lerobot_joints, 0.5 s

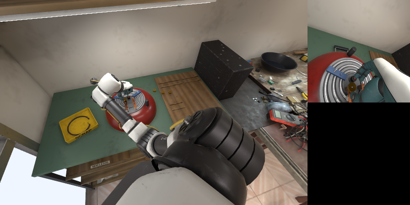R joints 23 4 91 -29 -96 58, 498 -349 162, 0 1 -100, 40 -92 0, 32, tips 15 23 124, 23 70 126, 6 71 125, -10 41 62, -21 39 58. Torso joints 455. Base. Head -51 51. Camera 40 -62 732, 40 -49 -78, -78 -63 0
{"j1.pos": 22.6, "j2.pos": 4.1, "j3.pos": 90.9, "j4.pos": -29.3, "j5.pos": -95.5, "j6.pos": 58.0, "grip.pos": 34, "thumb_x.pos": 14.8, "thumb_y.pos": 22.8, "thumb_z.pos": 124.4, "index_x.pos": 23.5, "index_y.pos": 69.9, "index_z.pos": 125.7, "middle_x.pos": 6.0, "middle_y.pos": 70.6, "middle_z.pos": 125.3, "ring_x.pos": -9.9, "ring_y.pos": 40.8, "ring_z.pos": 62.3, "little_x.pos": -21.3, "little_y.pos": 38.6, "little_z.pos": 57.7, "t1.pos": 455.0, "forward.pos": 0.0, "left.pos": 0.0, "turn_left.pos": 0.0, "pan.pos": -51.0, "tilt.pos": 50.9}

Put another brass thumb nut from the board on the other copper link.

{"j1.pos": 18.2, "j2.pos": 19.4, "j3.pos": 96.1, "j4.pos": -14.9, "j5.pos": -98.7, "j6.pos": 61.9, "grip.pos": 34, "thumb_x.pos": 15.0, "thumb_y.pos": 22.9, "thumb_z.pos": 124.5, "index_x.pos": 23.5, "index_y.pos": 70.8, "index_z.pos": 125.7, "middle_x.pos": 5.8, "middle_y.pos": 69.9, "middle_z.pos": 125.2, "ring_x.pos": -9.9, "ring_y.pos": 40.7, "ring_z.pos": 65.5, "little_x.pos": -21.4, "little_y.pos": 38.5, "little_z.pos": 59.1, "t1.pos": 455.0, "forward.pos": 0.0, "left.pos": 0.1, "turn_left.pos": 0.0, "pan.pos": -51.0, "tilt.pos": 50.9}
